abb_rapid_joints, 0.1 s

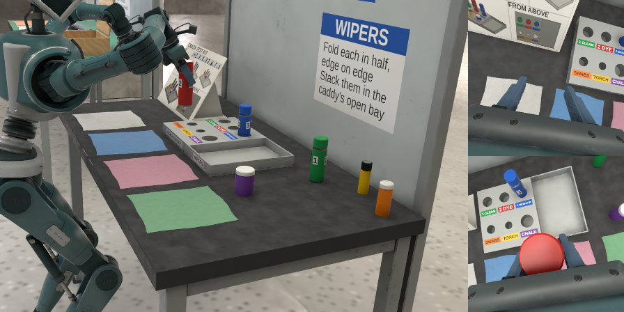R joints 125 53 -96 122 -89 86 -112, 442 -195 1134, 50 0 -87, 0 -100 0, 45. L joints 130 61 -104 130 -90 83 -111, 416 220 1106, 50 1 -86, 0 -100 0, 66. Torso joints 377. Base. Camera -147 -1754 1500, 41 84 -35, 91 -42 5
T_ROB_R: MoveAbsJ [125.0,53.4,-96.5,121.9,-88.8,86.3,-112.0], vmax, fine, tool0;
T_ROB_R: g_MoveTo 45.2;
T_ROB_L: MoveAbsJ [129.8,60.5,-104.2,130.2,-90.3,82.8,-110.8], vmax, fine, tool0;
T_ROB_L: g_MoveTo 65.6;
Set_torso [377.2];
Set_base [0.0,0.0,0.0];

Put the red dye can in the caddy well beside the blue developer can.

T_ROB_R: MoveAbsJ [125.0,53.5,-96.5,121.8,-88.8,86.3,-112.2], vmax, fine, tool0;
T_ROB_R: g_MoveTo 40.5;
T_ROB_L: MoveAbsJ [129.7,60.3,-104.2,130.1,-90.3,82.8,-110.7], vmax, fine, tool0;
Set_base [-0.1,25.7,0.0];
